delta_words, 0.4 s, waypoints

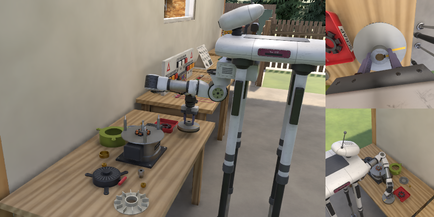R 204 759 1876, 0 100 0, 94 0 -33, 44. Base. Camera 850, 1 33 94, 100 -3 0

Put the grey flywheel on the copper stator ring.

R left 61 up 134 near 52 tipaway 0 close 10
